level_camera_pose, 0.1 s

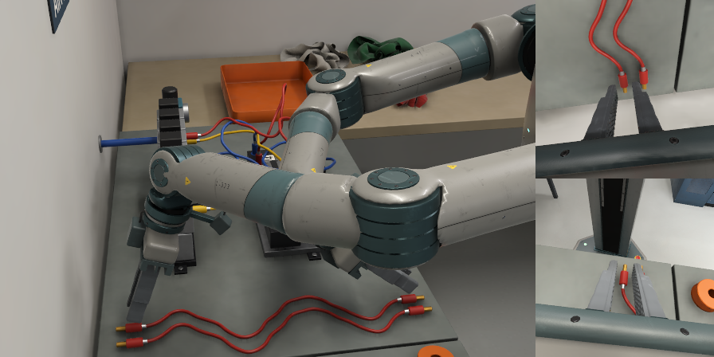R 234 692 903, 76 64 12, 16 0 -99, 24. L -213 693 830, -33 94 -5, 15 0 -99, 24. Base. Camera 1583, 0 48 88, 100 0 0
R558673476576564512516500401024 L447673457467594495515500401024 B500500500

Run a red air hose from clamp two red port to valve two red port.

R559680476575565512516500401024 L446680458467594495515500401024
